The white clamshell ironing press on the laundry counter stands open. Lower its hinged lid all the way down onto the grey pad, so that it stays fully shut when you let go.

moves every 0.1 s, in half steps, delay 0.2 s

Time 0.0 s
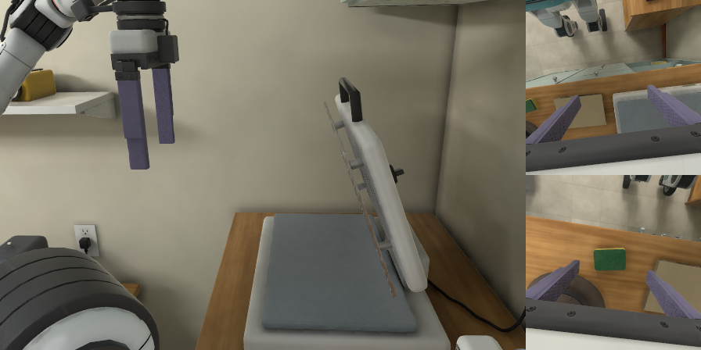C519 R477593287500600500506500600128e419543242 L457541409500600500506500600128e401491456

hold
L508498505496496498500
L519496513490490493500e504522526
L538492528481482487500e507544548
L559490542473472480500e498554558
L573486551464462476500
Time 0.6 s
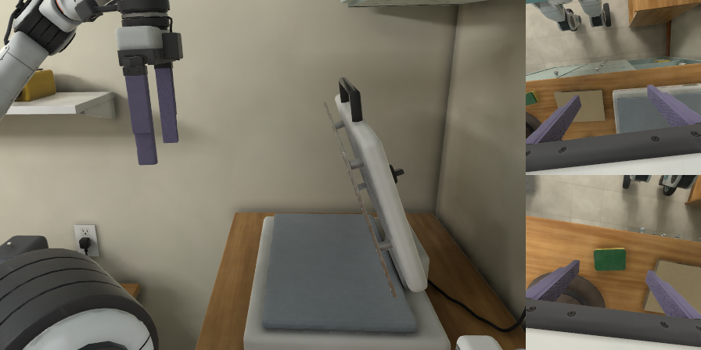C519 R477593287500600500506500600128e419543242 L460540411504600495500505600128e401493458

L580480555460460472460e480558559
L582478559460458470460e482562557
L584478563460458470460e479558549
L586476565460458472460e474552540
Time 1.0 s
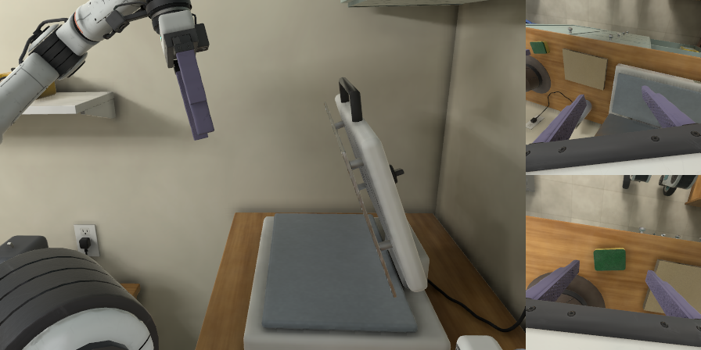C519 R477593287500600500506500600128e419543242 L476536422527592472477534591097e399505471

L584476565460458472476e476550534
L584476565460458470500e478546529
L584474567460458470500
L583474569460458470500
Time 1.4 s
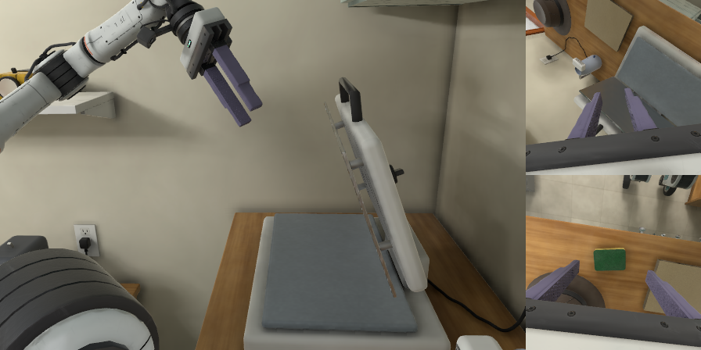C519 R477593287500600500506500600128e419543242 L493532435552576460463562569044e394517480

L583472569460458470500
L578472567460460470500
L572474566462462472500
L557480552471468478500
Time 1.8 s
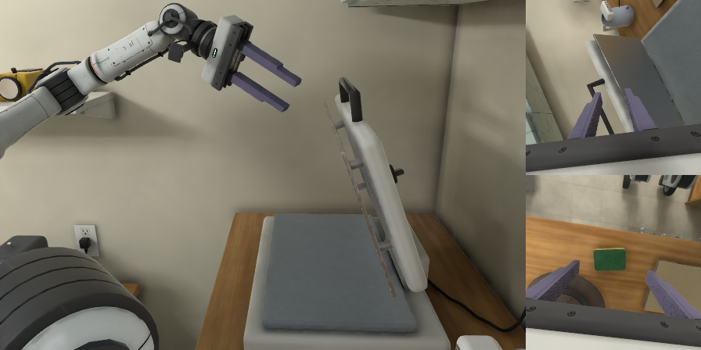C519 R477593287500600500506500600128e419543242 L511526450579549462462586533044e391526485

L540486535481478485500
L523492519489488491500
hold
hold
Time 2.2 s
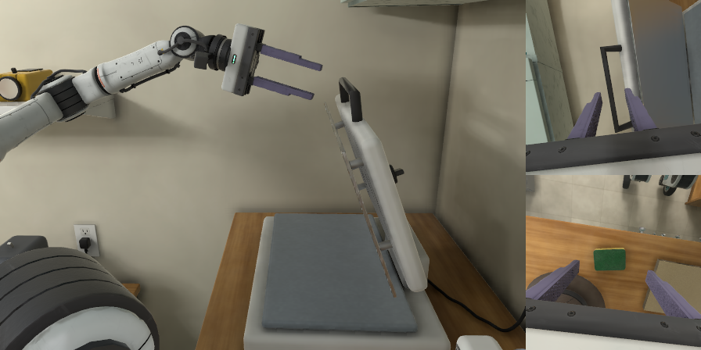C519 R477593287500600500506500600128e419543242 L524522463593527474473596503044e391530486

hold
hold
L522502495
L543504489e533476482
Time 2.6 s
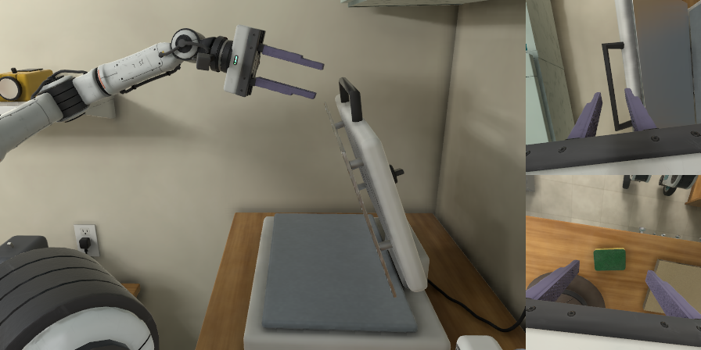C519 R477593287500600500506500600128e419543242 L525521463593525475474597502044e391530486

L563508484500498500500e548472473
L573510483500498500486e560476464
L567514484
L551514487500500500460
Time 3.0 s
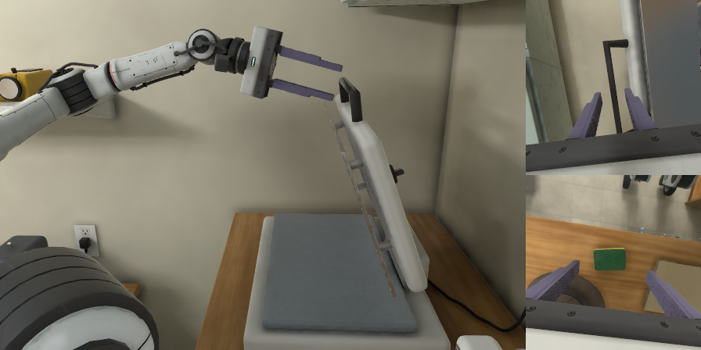C519 R477593287500600500506500600128e419542242 L535523461594525475474597502044e398526482

L534510492500500500460
L518508497500498500461
L508502499
hold
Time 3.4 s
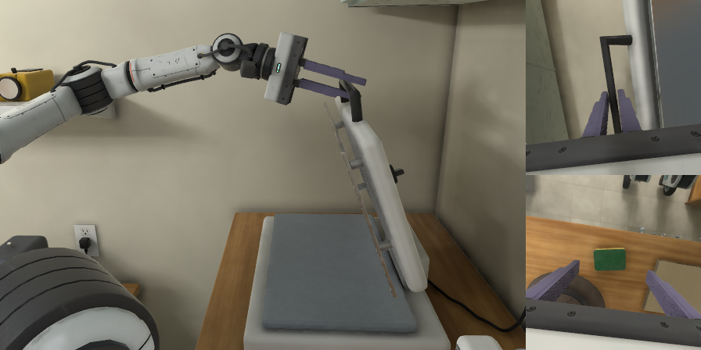C519 R477593287500600500506500600128e419543242 L545526458593526475474596502018e409525476

hold
L506502498
L496506498
L480514501
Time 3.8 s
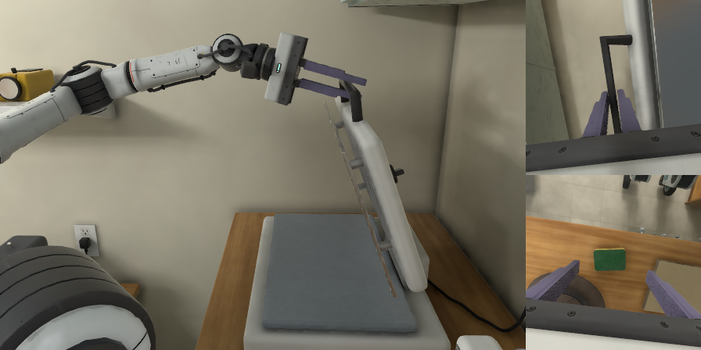C519 R477593287500600500506500600128e419543242 L545525458593526476474596502018e409525475

L456526503500500502500
L438538504500500506500
L428550505501502508500
L424560505501502510500
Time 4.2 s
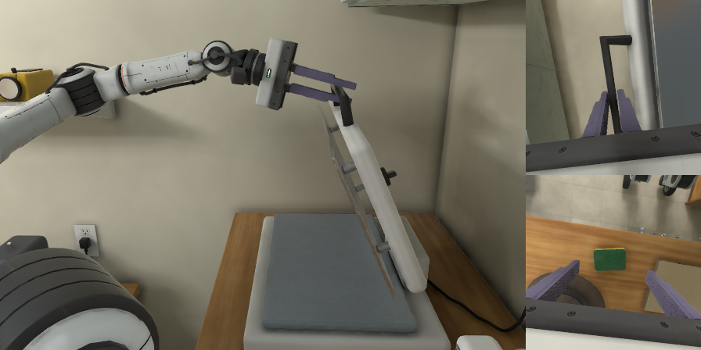C519 R477593287500600500506500600128e419543242 L539528459594525476475597502018e404526479

L424568505501500510500
L428574505501500510500
L434580504501502510500
L438584504501502510500
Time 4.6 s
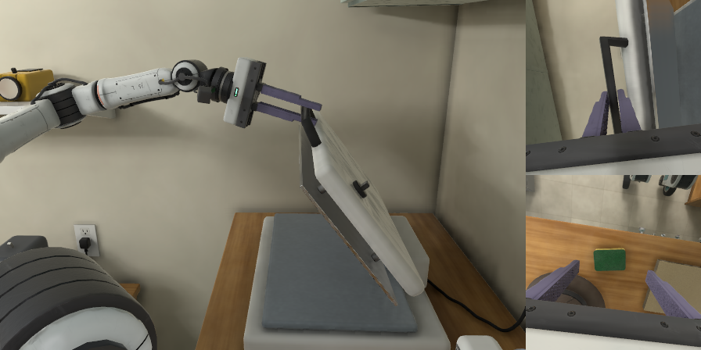C519 R477593287500600500506500600128e420543242 L522539460593528477472596502018e389534487

L444590504501500510500
L448592503501500510500
L454596503501500510500
L460596503501500508500
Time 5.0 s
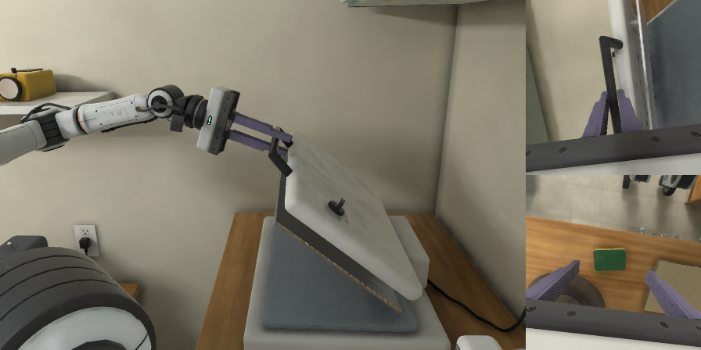C519 R477593287500600500506500600128e419543242 L510552461592531476468595502018e376548491

L466600502501502508500
L470602502501502510500e468510498
L476604502501500510500e476494500
L484600501501500508500e486488501
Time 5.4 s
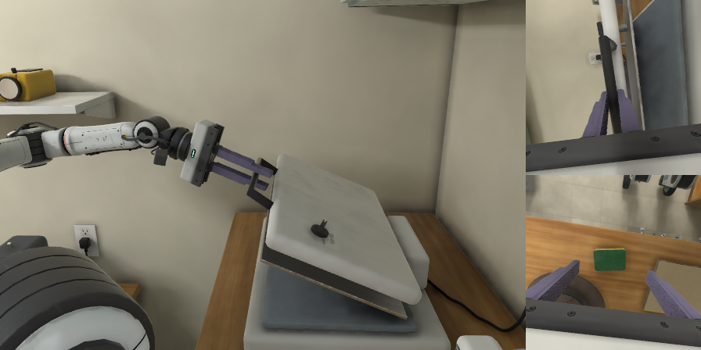C519 R477593287500600500506500600128e419543242 L499573461590535476465593503018e366558491

L490592501501500508500e496486502
L494578500501500508500
L498562500
L500548500
